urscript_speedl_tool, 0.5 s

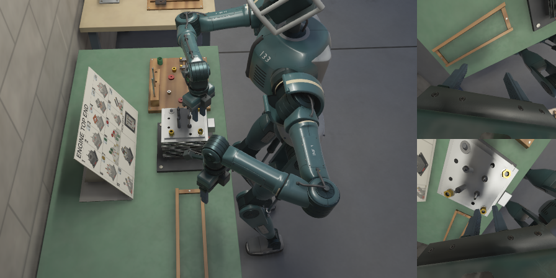R -25 1184 1039, 0 100 0, 70 0 72, 26. L 26 1171 726, 0 100 1, 61 -1 79, 82. Base. Camera 1382, 1 79 62, 100 -1 0

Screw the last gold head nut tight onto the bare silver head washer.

speedl(in_tool([0.228, 0.138, 0.018, 0.00, 0.00, -0.58]), a=5) # right
rq_move(194) # right
speedl(in_tool([0.000, 0.000, 0.000, 0.00, 0.00, 0.00]), a=5) # left
rq_move(65) # left
set_base([0.000, 0.000, 0.000])
